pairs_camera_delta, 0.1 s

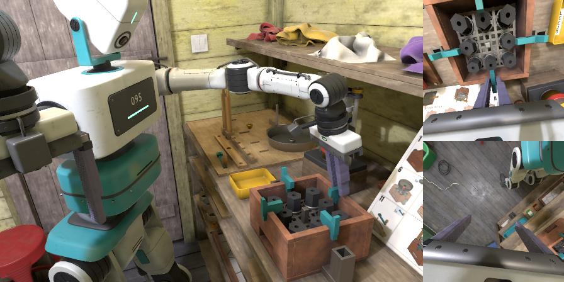R -212 133 403, 7 91 40, 61 -36 71, 128. L 318 115 752, 28 86 43, -26 -37 89, 17. Base. Camera 1403, -7 -92 -40

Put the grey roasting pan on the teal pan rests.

L: position x=-1 y=-10 z=-4 | base forward=+0 left=+0 turn_left=+0.0
